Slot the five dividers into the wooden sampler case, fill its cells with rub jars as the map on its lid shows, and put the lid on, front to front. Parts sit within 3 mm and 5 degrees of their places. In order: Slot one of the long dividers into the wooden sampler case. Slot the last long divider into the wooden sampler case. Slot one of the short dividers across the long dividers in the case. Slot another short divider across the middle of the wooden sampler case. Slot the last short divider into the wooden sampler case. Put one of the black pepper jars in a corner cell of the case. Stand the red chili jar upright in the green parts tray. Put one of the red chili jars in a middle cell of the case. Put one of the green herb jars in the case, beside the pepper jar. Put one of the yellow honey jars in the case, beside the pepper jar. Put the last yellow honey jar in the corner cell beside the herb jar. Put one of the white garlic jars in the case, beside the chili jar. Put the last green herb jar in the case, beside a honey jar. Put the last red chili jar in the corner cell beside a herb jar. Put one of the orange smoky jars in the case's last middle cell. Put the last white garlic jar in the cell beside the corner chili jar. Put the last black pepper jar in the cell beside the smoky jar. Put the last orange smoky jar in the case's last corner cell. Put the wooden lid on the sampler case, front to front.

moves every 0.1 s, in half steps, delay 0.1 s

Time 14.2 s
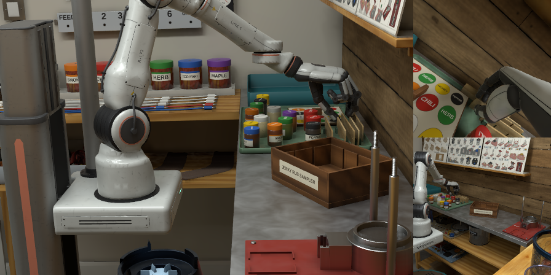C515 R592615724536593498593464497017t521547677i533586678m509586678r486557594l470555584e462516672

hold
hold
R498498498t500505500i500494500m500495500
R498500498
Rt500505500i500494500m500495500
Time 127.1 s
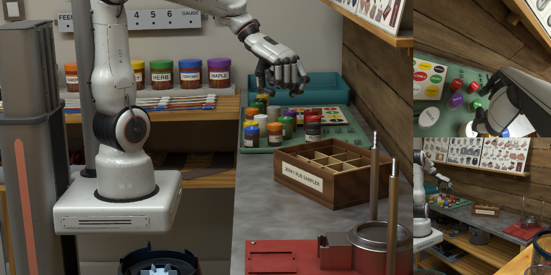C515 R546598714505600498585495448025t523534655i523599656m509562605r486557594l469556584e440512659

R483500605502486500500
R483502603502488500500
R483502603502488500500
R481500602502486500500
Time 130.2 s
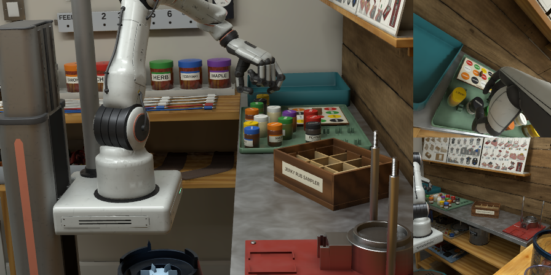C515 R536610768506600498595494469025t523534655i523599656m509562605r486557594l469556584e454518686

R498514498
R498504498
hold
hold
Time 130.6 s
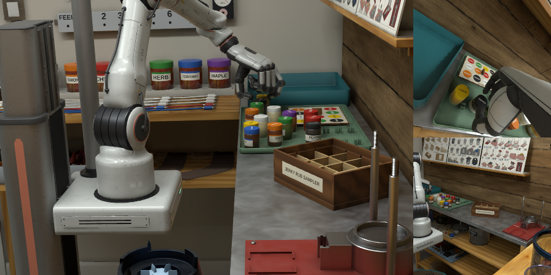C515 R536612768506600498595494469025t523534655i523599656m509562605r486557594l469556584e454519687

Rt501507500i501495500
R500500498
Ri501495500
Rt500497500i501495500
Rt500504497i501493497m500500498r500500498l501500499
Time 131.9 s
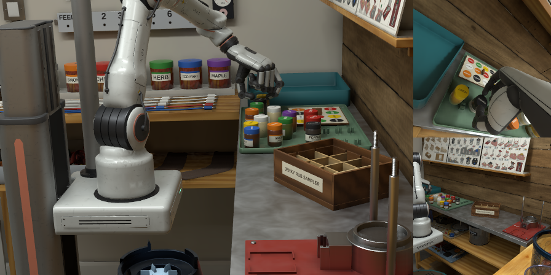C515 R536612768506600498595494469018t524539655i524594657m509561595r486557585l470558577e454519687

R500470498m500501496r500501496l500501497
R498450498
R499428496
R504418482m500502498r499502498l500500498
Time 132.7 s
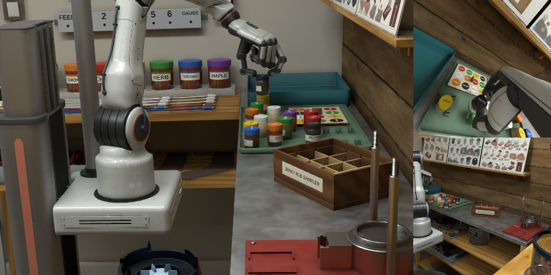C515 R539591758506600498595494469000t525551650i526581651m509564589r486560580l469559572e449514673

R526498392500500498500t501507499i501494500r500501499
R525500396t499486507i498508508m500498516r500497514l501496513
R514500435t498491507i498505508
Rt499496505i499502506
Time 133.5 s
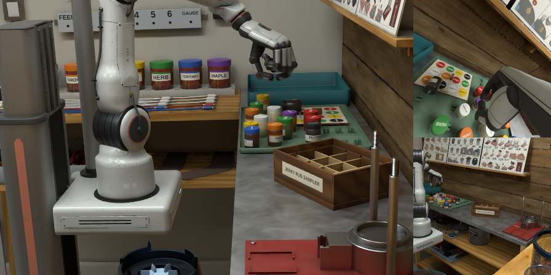C515 R545591735506600499595493469000t525555655i526577657m509562605r486557594l469555585e443512662

Rt499486514i496520517
Rt497461522i494549522
Rt495439518i495561515
Rt497445507i498550501
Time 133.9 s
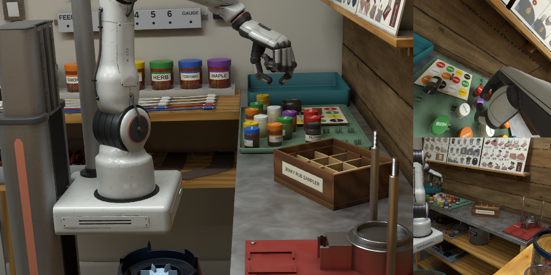C515 R545591735506600499595494470034t523531674i521611679m509562605r486557594l469555585e442512662

Rt500468498i501526496
Rt501486497
hold
hold
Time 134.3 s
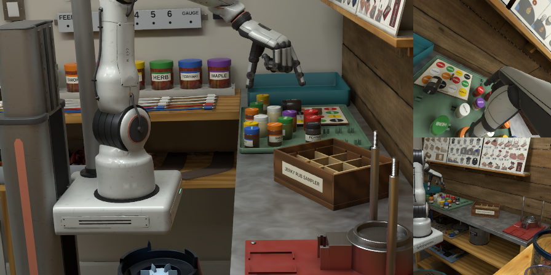C515 R545591735506600499595494470099t521485675i521648676m509562605r486557594l469555585e442512662

R500500500500496500500t500506501i500493502
R503500504500492500500t500512502i500486502
R507500509500484500500t500516501i500483501
R508502513500476500500t500513500i500488500
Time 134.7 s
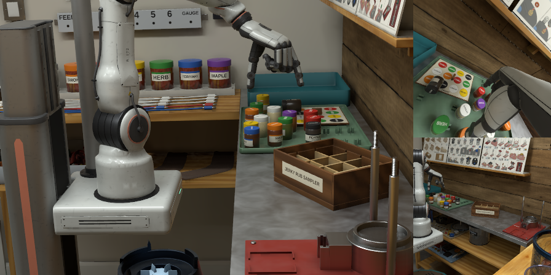C515 R546591737506600499597494476081t521496677i521634678m509562605r486557594l469555585e442512662

R510502517500470500500t500510500i500490500
R511504522500464502500t500510500i500488500
R513504524502462502500t500513500i500488500
R515504524502464500500i500488500
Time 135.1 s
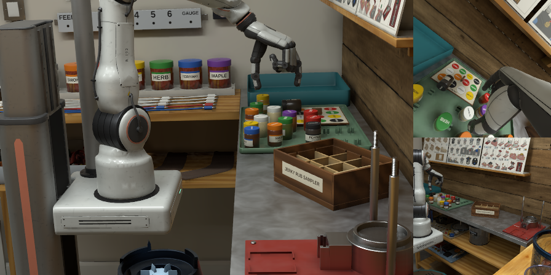C515 R548592742505600499600495501059t521510677i521619678m509562605r486557594l469555585e442512661

R513504524502464500500t500510500i500488500
R513504524502462500500t500510500i500488500
R513502524502462500500t500510500i500495500
R513502524502464500500t500509500i500495500
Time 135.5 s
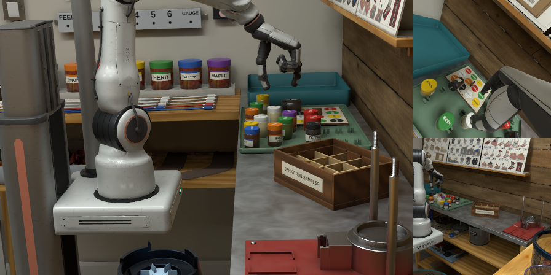C515 R551594747504600500596496529040t521523677i521606678m509562605r486557594l469555585e444513662

R513502524502464500500t500501500i500495500l501500499
R513504524502462500500t501511498i502483497m500500497r500501497l501501497
R515504524502462500500t500503500i500499500m500500501r500500501l501500500
R515502524502462500500t500510499i500494499m500500499r500500499l500500499
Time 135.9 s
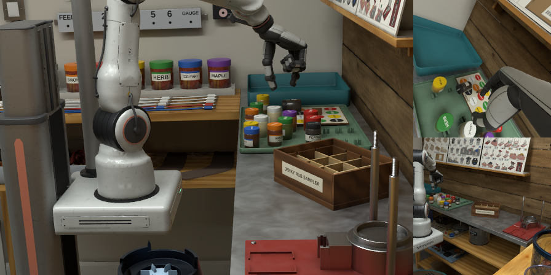C515 R554595752504600500585497552028t522530676i522596677m509562603r486557592l470556583e447513664

R513504524502464500500t500498501i499508502m500500502r500500502l500500502
R513502524502464500500t500498500r500500501
R513502524502462502500
R513504524502462502500
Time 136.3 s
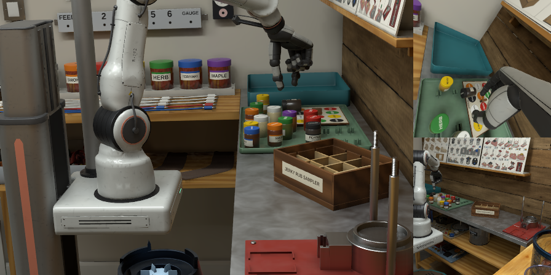C515 R557596758503600500568498573030t522531676i522602678m509562605r486557594l470556585e453514668

R513504524502462502500
R513504524502462502500
R513504526502464502500
R513504526502464502500
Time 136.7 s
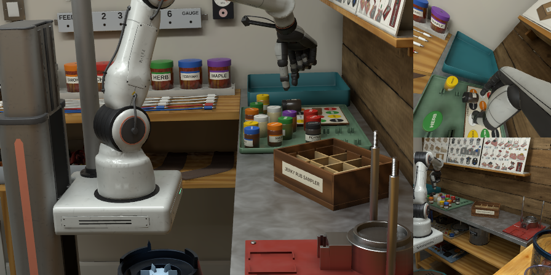C515 R560597764502600500544499590031t521530676i522603679m509562605r486557594l470556585e463517673

R513502524502464502500
R513502524502464502500
R512504520502468502500
R510504517502474502500
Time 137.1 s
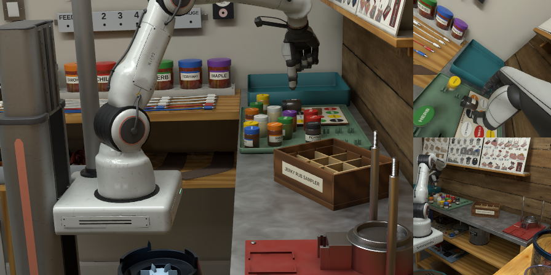C515 R564598770501600500516500599031t521530676i522603679m509562605r486557594l470556585e476524680

R506502513502480502500
R505504511500484500500
R501506506500490500500
R500506502
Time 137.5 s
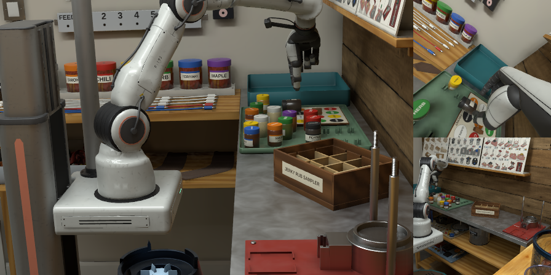C515 R565600772500600500503500600031t521530676i522603679m509562605r486557594l470556585e481528684

hold
R498500498
hold
hold
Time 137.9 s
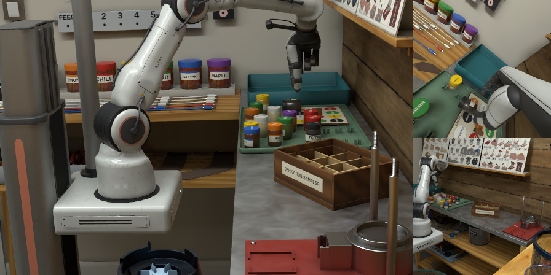C515 R565600772500600500503500600031t521530676i522603679m509562605r486557594l470556585e482528684

R498498498500498500500
hold
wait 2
R496496499
hold
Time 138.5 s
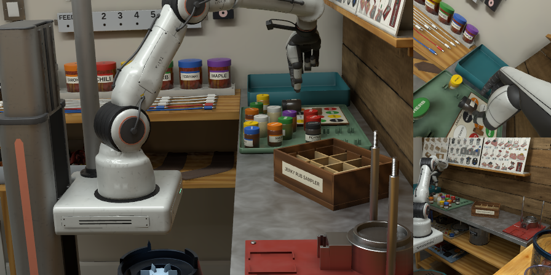C515 R565601772500600500502500600031t521530676i522603679m509562605r486557594l470556585e482528684

R496496499
R496496499
hold
hold
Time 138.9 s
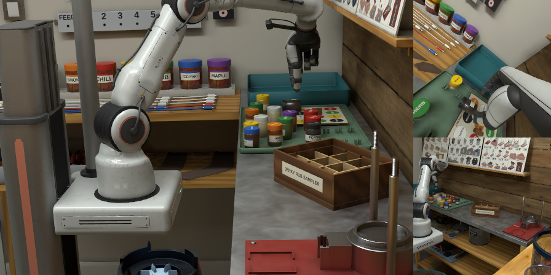C515 R565600773500600500502500600031t521530676i522603679m509562605r486557594l470556585e482528684

hold
R490502497
R482506498500502500500
R470514500
R462522501
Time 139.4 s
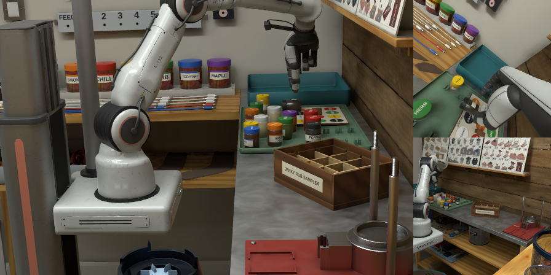C515 R562602773500600500503500600031t521530676i522603679m509562605r486557594l470556585e479526683

R464528499
R472530498
R484530498
R494532499
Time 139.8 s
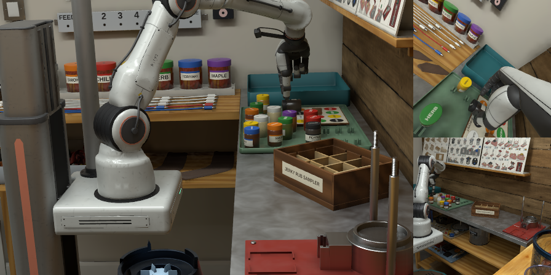C515 R556608773500600500503500600031t521530676i522603679m509562605r486557594l470556585e476524682

R498532498
R498530498
R498520498
R498512498
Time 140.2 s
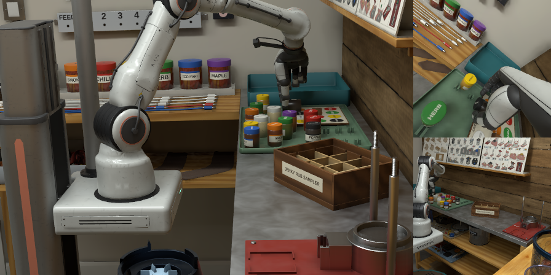C515 R556615773500600500503500600031t521530676i522603679m509562605r486557594l470556585e477525683

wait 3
R498498498
hold
R500500498
hold
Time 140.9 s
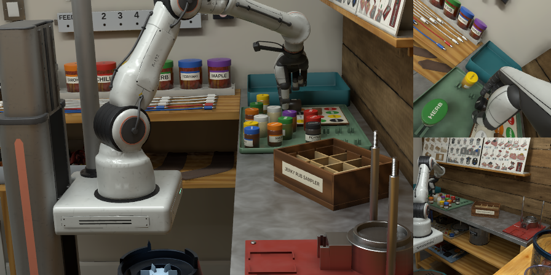C515 R556616773500600500503500600031t521530676i522603679m509562605r486557594l470556585e477525683

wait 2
R498498498t500503500i500496499
Rt500505500i500493499
R498500498
Rt500504500
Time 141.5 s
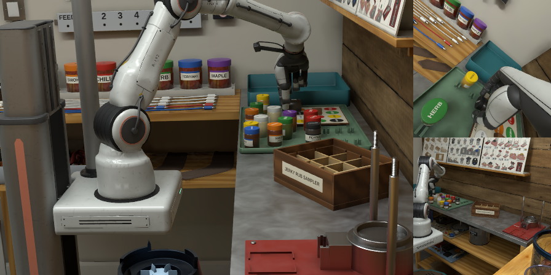C515 R556617773500600500503500600026t522533676i522598678m509562605r486557594l470556585e477525683

R498498498t500503500i500497500
Rt500503500
Rt500499500i500501500
Rt500503499i500498499m500500499r500500499l500500499
Rt500506499i500494499m500500496r500500496l501500496
Rt501509498i501491498m500499495
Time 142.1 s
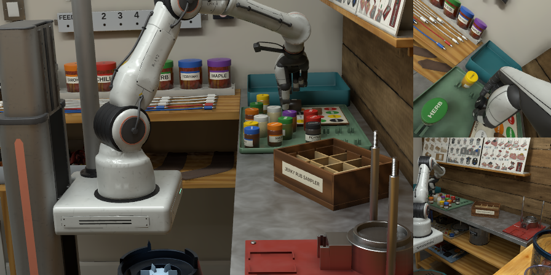C515 R556617773500600500503500600022t522536676i522596677m509562604r486557593l470556584e477525683

Rt500507499i500493499m500500495r500500496l501501496
R498496498t500506499m500500495r500500496l501501496
R498494498t500505499i500496499m500500496r500500496
R500488498t500504499m500500496r500501496l500501497
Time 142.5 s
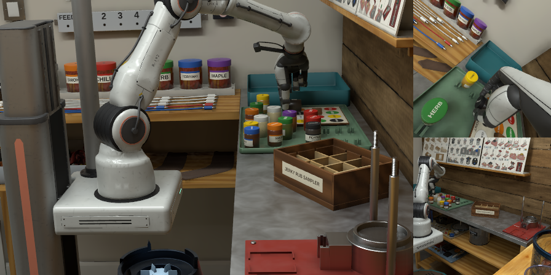C515 R556617773500600500503500600021t521537676i521596678m509562597r486557587l470557578e477525683

R500480498t500503500i500497500m500500496r500501496l500501497
R500476498m500501497
R502474498500502500500m500501500r500502499
R504474499t500503499r499501501l500500501
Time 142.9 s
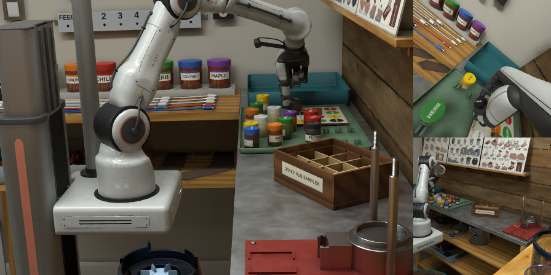C515 R556613773500600500504500600022t521536677i521596678m509562594r486558584l470558576e477525683

R506472499t500502499m500500502
R510476497i501497499m500500502r500500502l500499502
R512478498
R514480498t500504500m499500502
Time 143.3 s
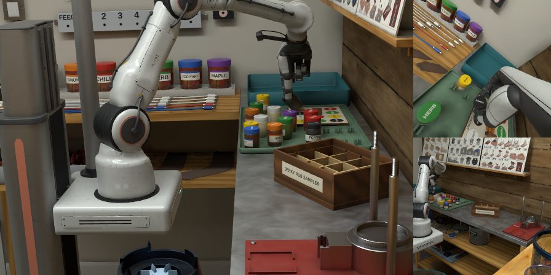C515 R559608773500600500504500600022t521536676i522596678m510562596r486558585l469557577e477525682

R513480496l501500501
R500486486r500500501
R484492480m500500501
R475496477i500496499
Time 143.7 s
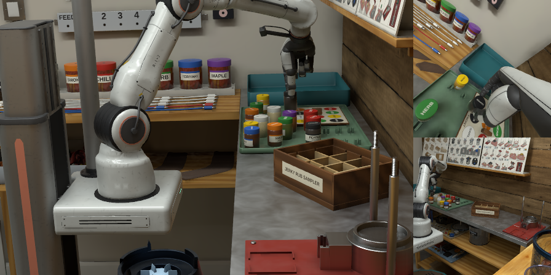C515 R559605770500600500504500600021t521537677i522596678m509562597r486559587l470557578e477525681

R473498476
R473500476
R473500476
R472500478
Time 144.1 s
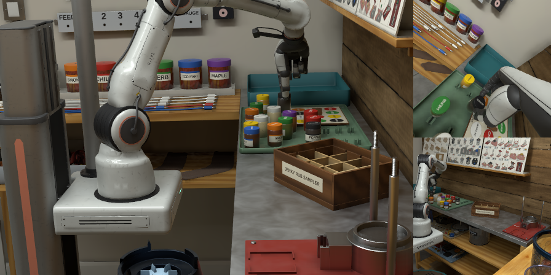C515 R554606766500600500504500600021t521537677i522596678m509562597r486559587l470557578e472521677

R474498479
R480498483
R485498488
hold
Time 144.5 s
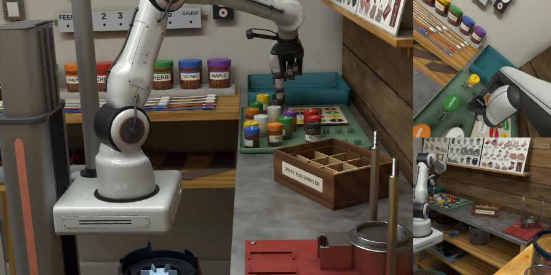C515 R550606762500600500504500600021t521537677i522596678m509562597r486559587l470557578e468519675

R496498498
hold
hold
hold
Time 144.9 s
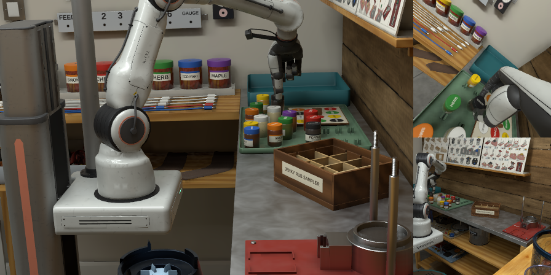C515 R550606762500600500504500600021t521537677i522596678m509562597r486559587l470557578e468519675

R498504498
R498514498
R498520498
R498518498
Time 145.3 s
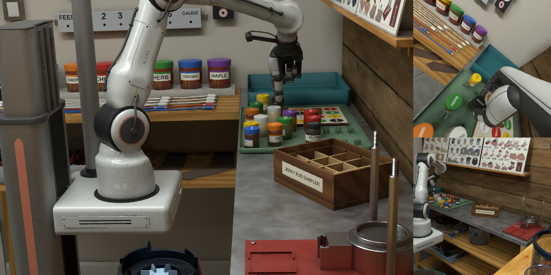C515 R550608762500600500504500600021t521537677i522596678m509562597r486559587l470557578e468519675

R498514498
R498510498
R498508498
hold
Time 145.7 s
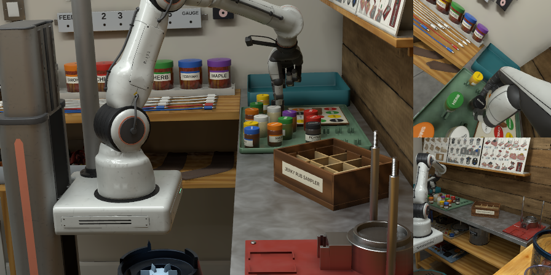C515 R550611762500600500504500600021t521537677i522596678m509562597r486559587l470557578e469519676

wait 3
Rt501502500i500499500
R498500498t500501500i500499500
R498498498t500499500i500501500
R498494498t500498500i500502500
R498486498t500497500i500502500
R498476498t500497500i500503500
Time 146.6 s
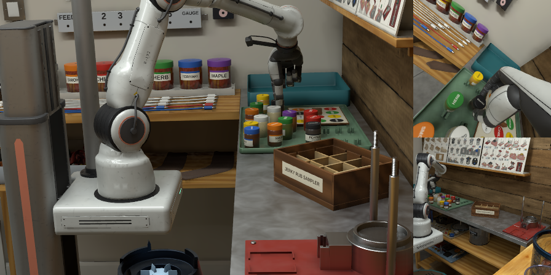C515 R550610762500600500504500600024t521535677i522598678m509562598r486559587l470557578e468519675

R498460498t500495500i500504500m500500503r500499502l500499502
R498448500r500500503l500499503
R498446500m500500503r500500503l501498504
R498458498i499501500m500500503r500500503l500500502
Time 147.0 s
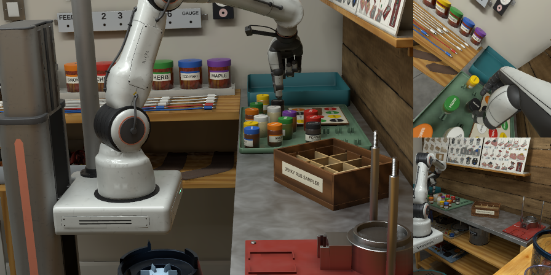C515 R550601762500600500504500600031t521530677i522602678m509562600r486558590l470556581e467518674

R498470498m500500503r499500503l500500503
R498482498m500500503l500500502
Rm500500503r500499502
R498496498
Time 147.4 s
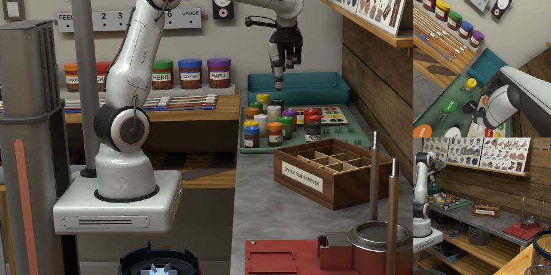C515 R550596762500600500504500600031t521530677i521603678m509562604r486558593l469555584e466518674

Rr500499501
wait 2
Rt500495501i499507502
R498498500t500482502i500518502
Rt500467501i500533501
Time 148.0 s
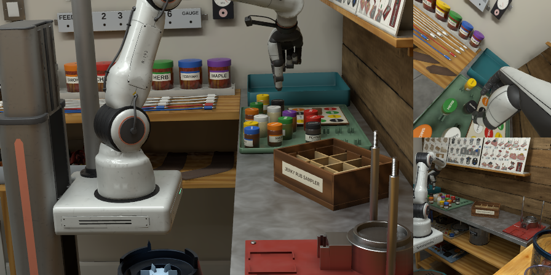C515 R550596762500600500504500600036t521527677i521607679m509562605r486557593l469555584e466518674

Rt501464498i501533498
Rt501473496i501524496
Rt501485497i501513497
Rt500493498
